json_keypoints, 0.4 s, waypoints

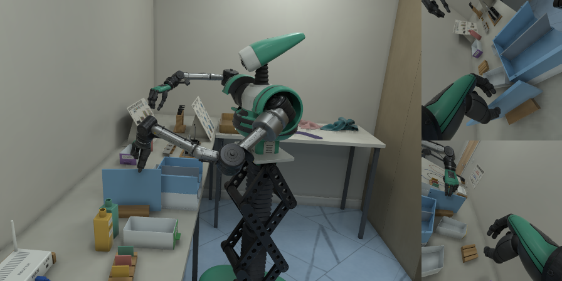R 433 -340 367, 29 18 -94, 78 52 35, 25, tips 14 27 124, 23 67 125, 6 67 125, -10 40 66, -21 39 60. L 543 82 205, 26 3 -97, 14 99 7, 32, tips 15 -24 125, 23 -70 125, 7 -70 125, -10 -41 66, -22 -39 59. Base. Camera 627 1395 719, -26 -92 -29, -96 26 4
{"right": {"points": [397.5, -362.0, 480.1, 414.9, -351.7, 359.6, 450.3, -328.0, 375.3], "thumb": [14.4, 26.6, 124.4], "index": [23.4, 66.9, 125.2], "middle": [5.9, 67.2, 124.9], "ring": [-9.8, 39.8, 65.8], "little": [-21.0, 39.3, 59.6]}, "left": {"points": [512.4, 78.5, 320.7, 546.9, 107.9, 206.6, 539.6, 56.8, 203.0], "thumb": [15.1, -23.5, 124.6], "index": [23.5, -70.4, 125.2], "middle": [6.8, -70.2, 125.2], "ring": [-9.8, -40.6, 65.9], "little": [-21.5, -39.0, 59.3]}, "base": [0.0, 0.0, 0.000]}

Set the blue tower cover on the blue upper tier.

{"right": {"points": [397.3, -361.8, 480.2, 414.8, -351.5, 359.7, 450.2, -327.8, 375.5], "thumb": [14.6, 26.6, 124.4], "middle": [5.9, 67.3, 124.9], "ring": [-9.9, 39.9, 65.2], "little": [-20.7, 39.3, 59.8]}, "left": {"points": [512.9, 78.6, 283.8, 547.9, 108.0, 169.8, 540.1, 56.6, 166.1], "thumb": [15.3, -23.0, 123.8], "ring": [-9.8, -40.7, 66.0], "little": [-21.3, -38.9, 59.3]}, "base": [-0.1, 0.0, 0.000]}
